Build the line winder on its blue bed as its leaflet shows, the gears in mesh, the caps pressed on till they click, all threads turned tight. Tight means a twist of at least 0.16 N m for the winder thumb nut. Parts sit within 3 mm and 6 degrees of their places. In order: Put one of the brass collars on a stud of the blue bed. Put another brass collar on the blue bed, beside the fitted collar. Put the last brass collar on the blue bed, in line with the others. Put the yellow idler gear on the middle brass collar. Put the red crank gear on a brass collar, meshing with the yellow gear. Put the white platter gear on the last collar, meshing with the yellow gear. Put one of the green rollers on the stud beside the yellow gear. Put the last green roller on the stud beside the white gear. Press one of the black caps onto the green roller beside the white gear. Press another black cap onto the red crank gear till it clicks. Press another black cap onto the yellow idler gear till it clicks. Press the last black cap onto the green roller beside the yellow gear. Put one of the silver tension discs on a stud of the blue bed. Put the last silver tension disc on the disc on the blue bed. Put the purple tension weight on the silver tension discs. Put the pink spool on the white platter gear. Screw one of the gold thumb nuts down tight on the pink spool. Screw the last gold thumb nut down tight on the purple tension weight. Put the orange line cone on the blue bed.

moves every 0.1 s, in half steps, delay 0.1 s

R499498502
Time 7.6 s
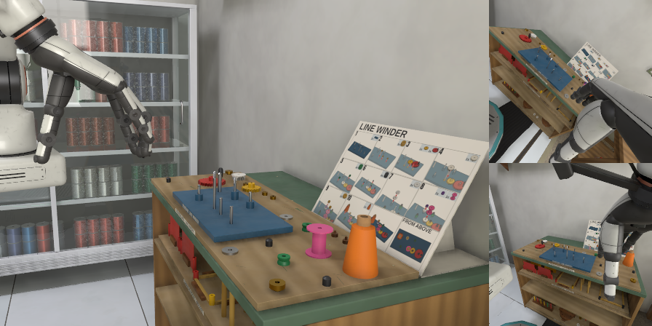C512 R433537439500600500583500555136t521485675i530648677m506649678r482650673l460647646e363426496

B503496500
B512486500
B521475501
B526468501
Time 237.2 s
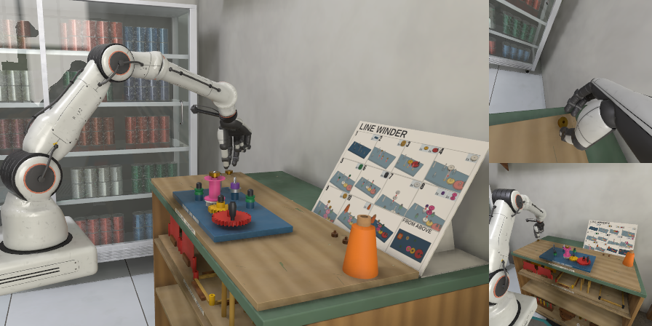C512 R486587656500600500528500596038t521537676i533596678m509597678r486557593l470556584e409498553

R498524499
R499520497
R499514497
R499508497
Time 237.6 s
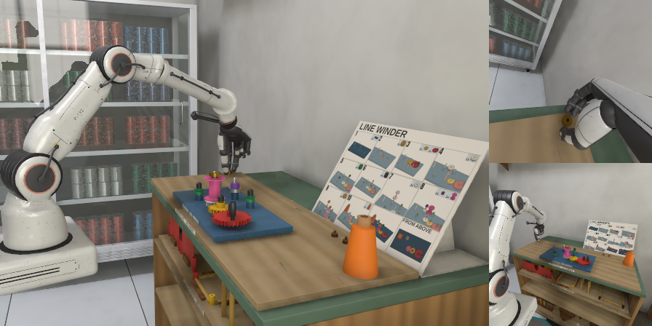C512 R486591656500600500528500596038t521537676i533596678m509597678r486557593l470556584e409499554

hold
hold
Rt500505500i500495500m500495500
Rt500510500i500490500m500489500
Rt500503500i500499500m500499500
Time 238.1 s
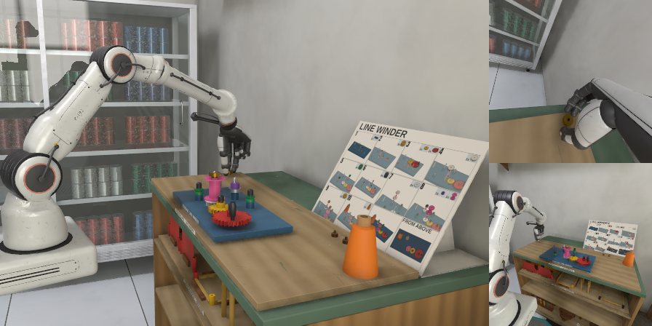C512 R486592656500600500528500596029t521541676i534592678m509591678r486557593l470556584e409499554

Rt500504499i500499499m500501499r500500497l500500498
R500494496r500500496l501500496
R500478494t500505499i500496499m500497499r500500496
R501462481r500500496l501501496
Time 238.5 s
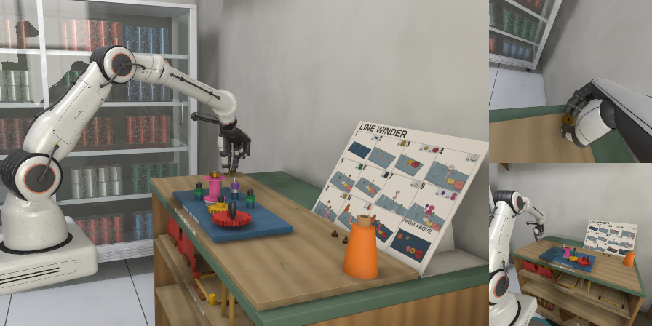C512 R486590656500600500528500596024t521545675i534590677m509591677r486557590l470556581e409499554

R502454462t500504500m500497500r500500496l500501497
R504452441t501503500i499498500m500498500r500501496l500501497
R504452424t500499501i500498501m500498501r500500507l500499506
R506456410m500497501
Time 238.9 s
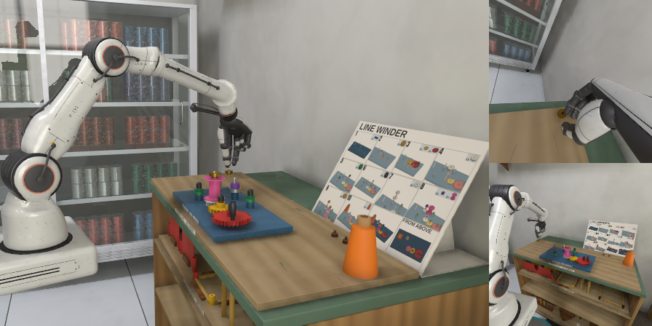C512 R487580644501600501528499596017t522549675i533587677m509588677r486557588l470556579e405493546

R504468426i500502500m500501500
R502484462t500505499i500499499m500499499r499500499l501500500
R499498491t500499500i500500501m500500501r499500500l500500501
Rt500501500i500498500m500498500r500500499l500500499
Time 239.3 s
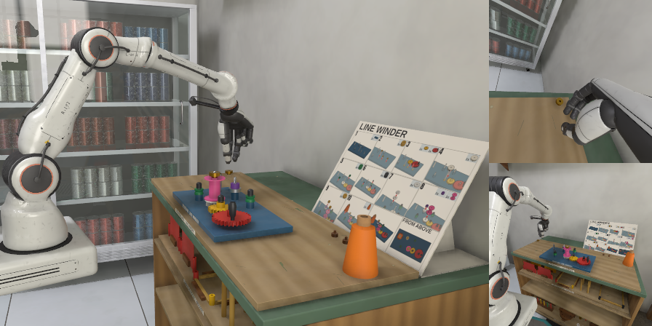C512 R488576635501600501528499596016t522550676i533587677m509587677r486557593l470556584e402489540

Rt500504499i500497499m500497499r500501497l500501497
Rt501507498i499495498m500496498r500500496l501501496
R499496502500506500500i500498499
R499488513500518500500t500496501i500504501m500503501r500500501l501499501
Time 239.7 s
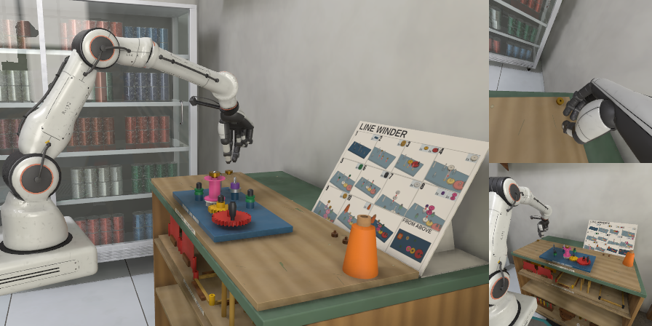C512 R488577635500600500530500595007t522554674i533582676m509583676r486557589l470557580e402489541

R497484525500530500500t499486502i501511502m500510502r500500503l500500502
R496490533498538499500t499483502i500512501m500512501r500500503l500500503
R495500535498542499500r500500503
R496504537501546498500m500504500l500499502
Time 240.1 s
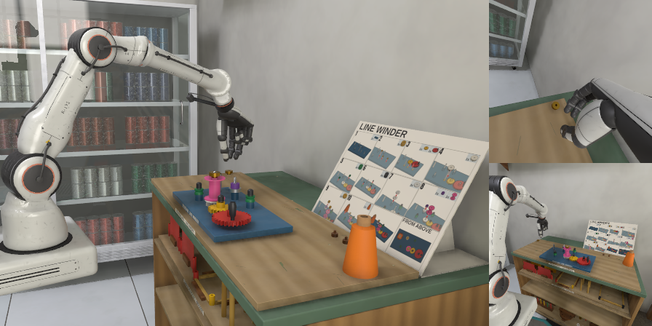C512 R487575641499600499554501584035t521538676i533595678m509595677r486557593l469556584e399489543

R496508537501546498500
R496510537499544497500l501500501
R496516537499542497500l501500500
R496520537500546496500
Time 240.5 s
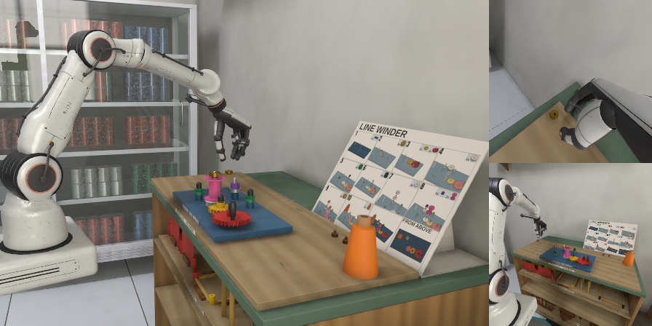C512 R487578649498600500579501562038t521537676i533596678m509596678r486557594l470556585e398491549

R496524537500546496500
R497526529499534497500
R497526518499522497500
R500514506
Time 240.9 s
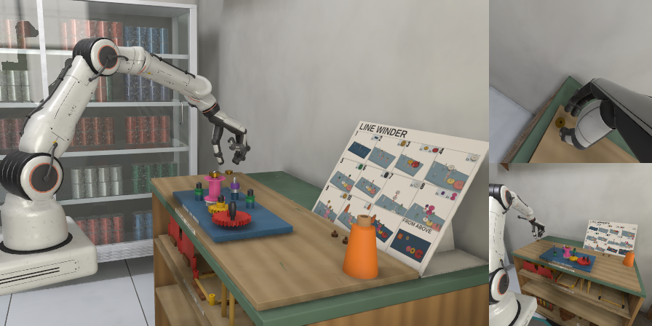C512 R486584656499600500592500539038t521537676i533596678m509596678r486557594l470555585e398495557

hold
hold
R499500497
R499502497
R497510497
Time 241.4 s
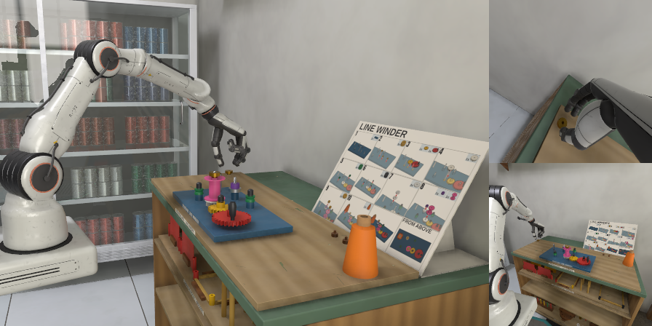C512 R486584656500600500592500538038t521537676i533596678m509596678r486557594l470555585e398495557

R497518497
R499524497
R501526498
R499522497
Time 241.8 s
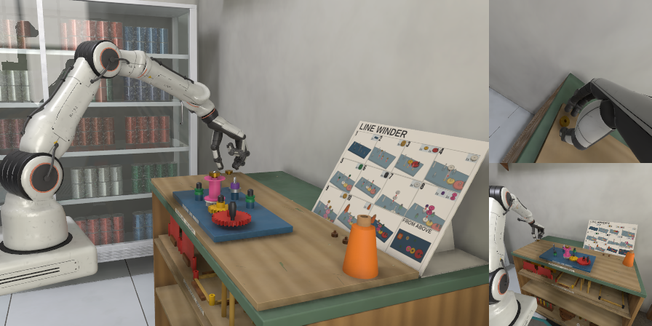C512 R486589656500600500592500538038t521537676i533596678m509596678r486557594l470555585e399496558

R499514497
R499506497
hold
R501502498500502500500
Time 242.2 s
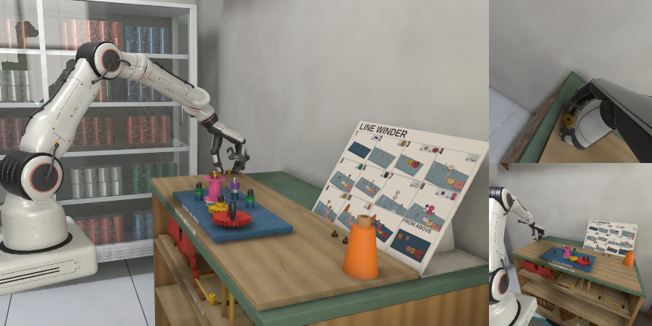C512 R486592656500600500592500538038t521537676i533596678m509596678r486557594l470555585e399496559

hold
hold
Rt501503500i501498500m500497500
Rt501509500i500492500m500492500
Rt501502500i500501500m500501500
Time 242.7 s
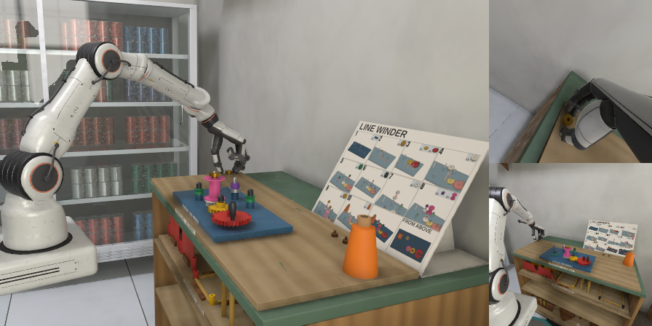C512 R486592656500600500593500538036t521536677i534594678m509594678r486557594l470555585e399497559

Rt501506499i500499500m500499500r500500498l500500499
Rt501510498i500497499m500496499r500500496l501500496
Rt501511498i499494499r500500496
Rr500500496l501501496
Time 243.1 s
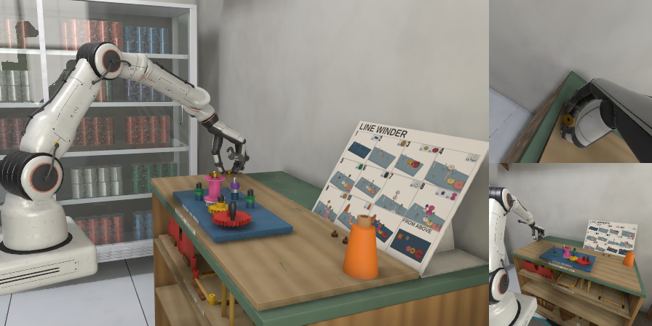C512 R486592656500600500593500537024t522545676i534591677m509590677r486557591l470556582e399497559

Rt500506499m500496499r500500496l501501496
Rr500500496
Ri500497500r500501496l500501497
Rt500507499m500496499r500501496l500501497
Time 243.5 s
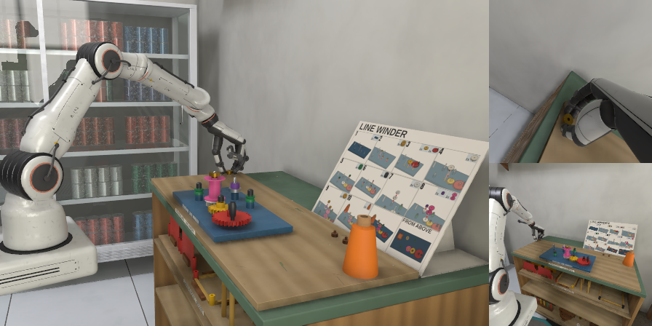C512 R486592656500600500593500537023t522546676i533590677m509590677r486557586l470557577e399497559

R500498496t500507498i500496499r500501496l500501497
R500486489500498500500t500508498i500496499m500495498r499501497l500501497
R501472481500496500500
R501458464502492501500m499494498r499502498l500501498
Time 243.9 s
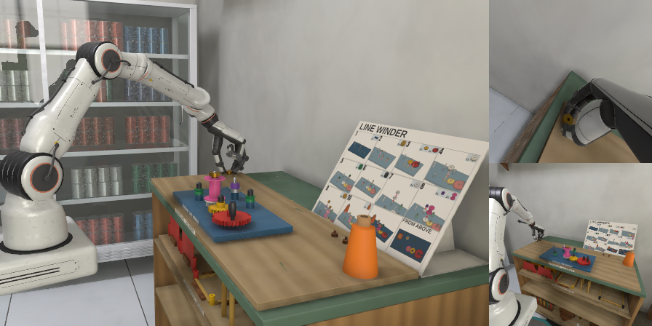C512 R486590655500600500592500538022t522546676i534589678m509590678r486558581l469558573e399495557

R502456447500486500500
R506454427500482500500
R506456414501480503500r500502499
R506458403501476503500
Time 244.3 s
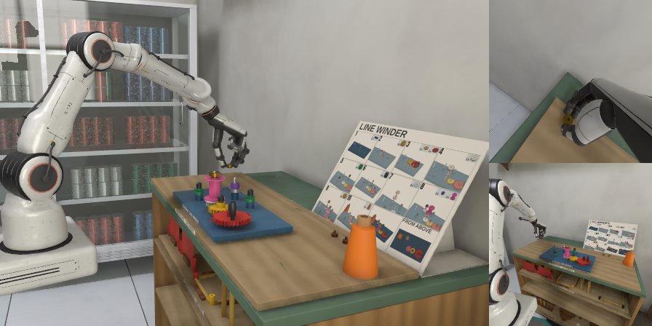C512 R487583645501600500588500547022t522546676i534589678m508589677r486560580l469559572e396490549

R507462402500476500500
R507464397500476500500
R506468399499474502500
R508470400499474504500
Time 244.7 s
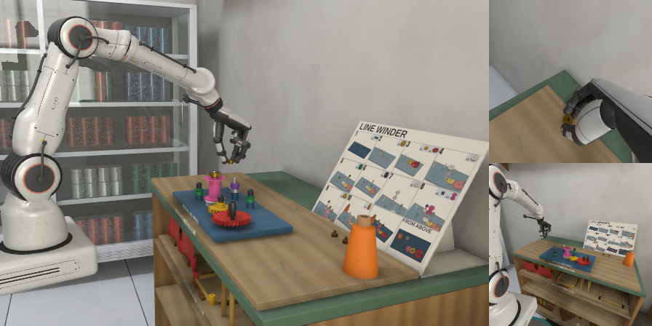C512 R488574622501600501577499564022t522546676i534589678m508589677r486561579l469559572e388482531

R507472397499474504500
R507474397499476502500
R507476397499474502500
R506480399499474502500
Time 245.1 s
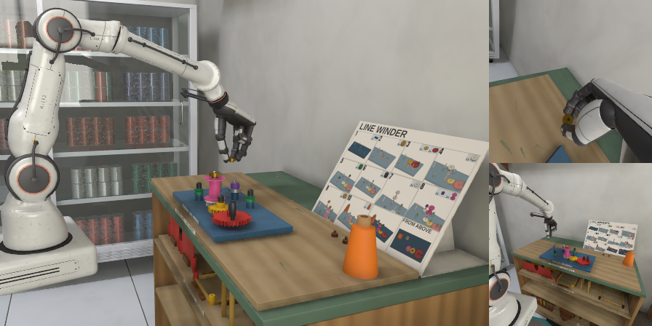C512 R490569602501600500565499576022t522546676i534589678m508589677r486561579l469559572e384480524

R507482395499474502500
R508484393499474504500
R507488395499474504500
R508494400499476504500
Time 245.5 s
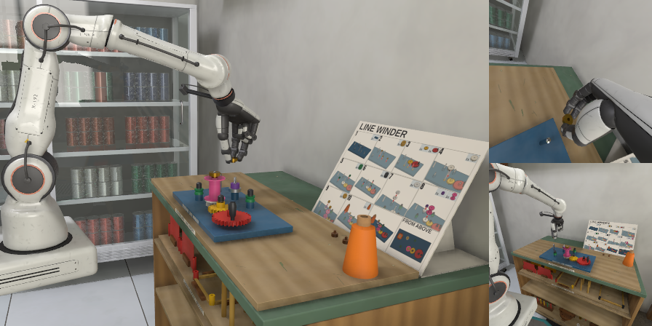C512 R492565580501600501549499587022t522546676i534589678m508589677r486561579l469559572e382479519

R506498403499476504500
R505506418499480504500
R504516435497484503500
R502522458497488503500
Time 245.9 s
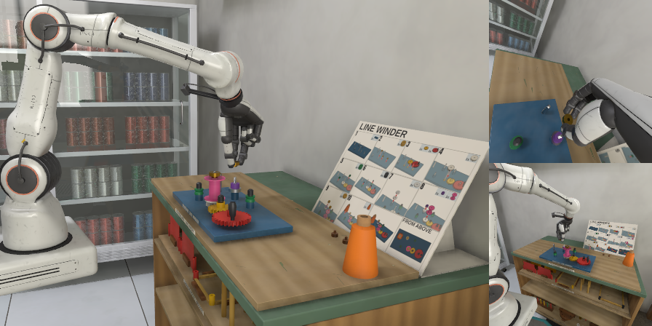C512 R493565559501600501532499595022t522546676i534589678m508589677r486561579l469559572e387480516

R500522478
R500514489
hold
hold
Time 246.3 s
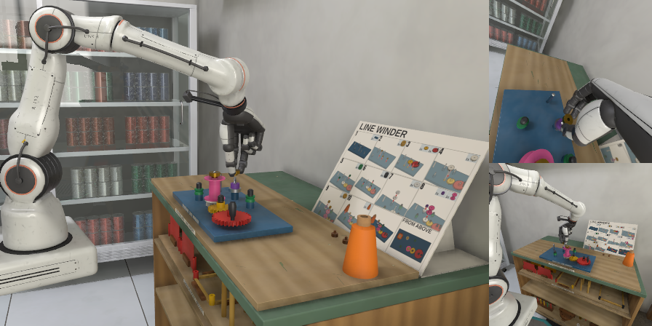C512 R494569554500600500529500596022t522546676i534589678m508589677r486561579l469559572e389481516

hold
R497498501500498500500
hold
R499500502500500500500
